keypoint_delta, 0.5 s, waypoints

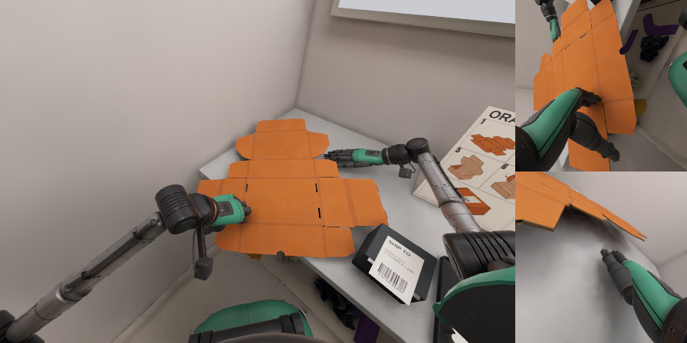R 368 504 456, -17 98 10, -85 -20 49, 29, tips 55 104 75, 27 143 96, 4 154 102, -17 144 98, -39 121 88. L -78 460 213, -25 95 18, -89 -16 -43, 96, tips 15 12 123, 21 -104 125, 4 -106 125, -13 -107 122, -28 -104 102. Base. Head -9 40. Camera 1279, 2 74 67, 100 -2 0

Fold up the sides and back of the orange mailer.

R436516520472497511476490493t500500501m501499500r500500500l499502497 L500500502498499498497502498t500500500i500496499m500500501 B500500500
